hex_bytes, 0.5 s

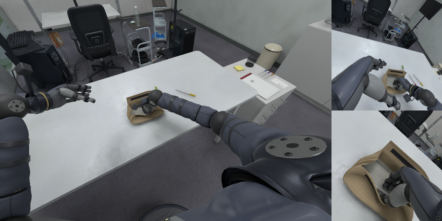R -114 662 541, -1 100 -5, -53 4 85, 14, tips 15 32 124, 21 62 125, 4 61 125, -13 62 122, -27 65 109. L -295 382 405, 80 48 36, 51 -24 -83, 96, tips 15 12 123, 21 -106 124, 4 -106 125, -13 -107 122, -28 -104 102. Camera 678, 0 76 64, 100 0 0

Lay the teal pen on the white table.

801827802800800800F5C7FD81B7F77FF7D47F77FC7887F87FF7838027FD79D801800800800800800800000800800800800800800800800800800800800800800800
